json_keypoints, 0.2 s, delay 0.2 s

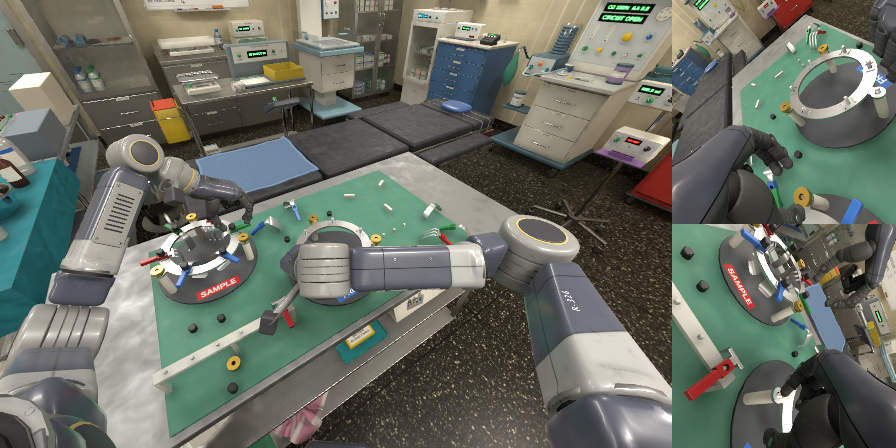R 432 83 132, 24 -21 -95, 66 75 0, 24, tips 15 20 124, 15 74 125, 6 43 74, -10 40 66, -21 39 60. L 563 282 179, 0 0 -100, -62 78 0, 40, tips 15 -19 124, 24 -74 125, 6 -74 125, -10 -40 66, -22 -39 60. Base. Camera 117 6 605, 73 4 -68, 6 -100 0
{"right": {"points": [403.3, 108.6, 245.3, 417.8, 66.5, 131.8, 446.7, 99.4, 131.7], "thumb": [14.9, 19.8, 124.1], "index": [14.9, 74.0, 125.1], "middle": [6.2, 43.3, 74.4], "ring": [-9.7, 40.4, 66.4], "little": [-21.3, 39.4, 59.9]}, "left": {"points": [562.0, 282.0, 299.2, 544.1, 305.4, 179.1, 581.0, 258.7, 179.2], "thumb": [15.3, -19.5, 124.1], "index": [23.9, -73.7, 124.8], "middle": [6.4, -74.4, 124.8], "ring": [-9.7, -40.2, 65.8], "little": [-21.5, -39.0, 59.8]}, "base": [0.0, 0.0, 0.000]}

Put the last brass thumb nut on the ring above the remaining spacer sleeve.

{"right": {"points": [332.9, 138.8, 230.5, 377.1, 108.0, 121.1, 385.5, 151.4, 121.2], "thumb": [14.8, 19.4, 124.1], "index": [14.7, 74.4, 125.0], "middle": [6.2, 42.9, 74.2], "ring": [-10.2, 40.4, 66.1], "little": [-21.1, 39.4, 60.0]}, "left": {"points": [562.0, 281.9, 298.9, 544.1, 305.3, 178.8, 581.1, 258.6, 178.9], "thumb": [15.2, -19.6, 124.1], "index": [23.9, -74.4, 124.6], "middle": [6.4, -74.5, 124.8], "ring": [-9.7, -40.2, 65.9], "little": [-21.4, -39.0, 59.1]}, "base": [0.1, 0.0, 0.000]}
